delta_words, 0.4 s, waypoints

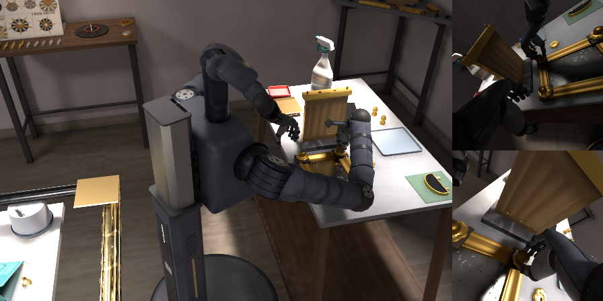R 426 1081 1442, 0 100 -1, -3 1 100, 25, tips 15 27 125, 21 67 125, 3 66 125, -12 66 121, -28 68 109. L 208 1034 1417, 0 100 0, -83 0 -56, 58, tips 15 -10 124, 21 -84 126, 4 -83 125, -12 -84 122, -28 -86 109. Base. Camera 1887, -1 60 80, 100 2 0

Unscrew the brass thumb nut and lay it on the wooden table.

R away 1 cw 48 close 1t500502499i500500501m500500500l500500501 L right 0 tipaway 0 close 1t500500500i500500500r500500500 B500500500
